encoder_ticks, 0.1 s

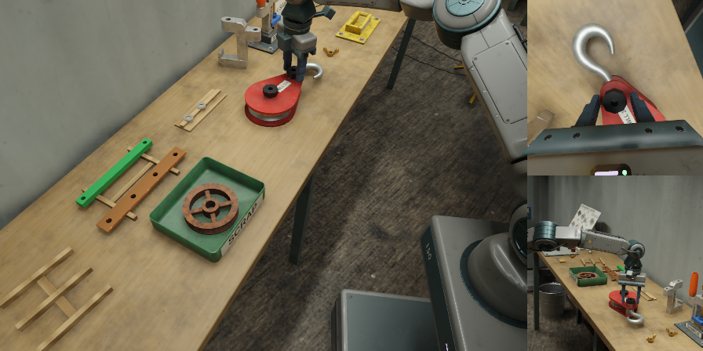R joints 73 63 53 58 -47 78 -66, 476 -524 69, -1 -1 -100, -60 80 0, 50. Torso joints 463. Camera 465 313 639, 7 -63 -77, -99 -12 1
2881,2769,2648,2703,1508,2932,1293,50,463

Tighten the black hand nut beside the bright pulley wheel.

2893,2786,2692,2704,1464,2949,974,50,463
